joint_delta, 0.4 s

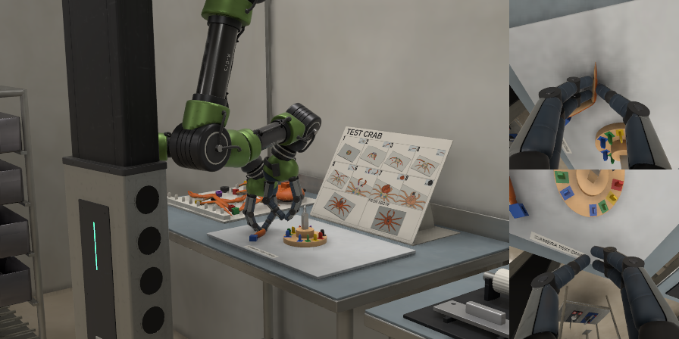R joints -3 -26 125 30 -112 76, 264 -182 990, 1 -16 -99, 44 -89 15, 1, tips 0 -14 143, 12 4 146, -12 4 146. L joints -41 -13 101 -12 -54 -158, 353 -1 909, -7 1 -100, 91 -40 -6, 3, tips 0 11 146, 12 -10 147, -12 -9 148. Torso joints 816. Base. Camera -1042 -1391 1436, 69 70 -18, 71 -71 -2

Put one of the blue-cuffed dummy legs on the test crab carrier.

R500500500500500500499t500529483i500477486m500477486 L500500500500500500497t500473483i500522489m500524487 B500500500
